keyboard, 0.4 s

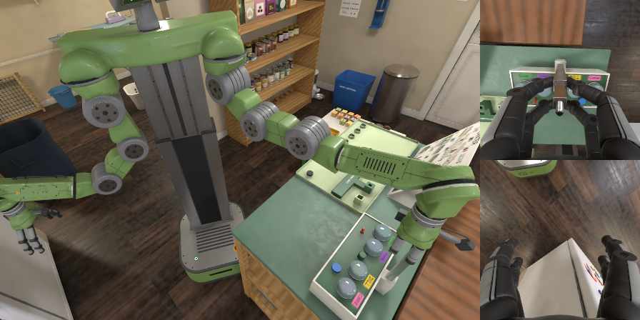R -802 746 444, 0 100 0, 13 0 -99, 126, tips 18 -74 147, 18 74 147, -18 74 147, -18 -74 147. L 384 618 271, 5 100 -5, -72 0 -70, 11, tips 19 13 145, 18 -14 145, -18 -5 142, -18 4 141. Base. Camera 853, -5 69 72, 100 8 0

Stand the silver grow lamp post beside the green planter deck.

L> f4 x11
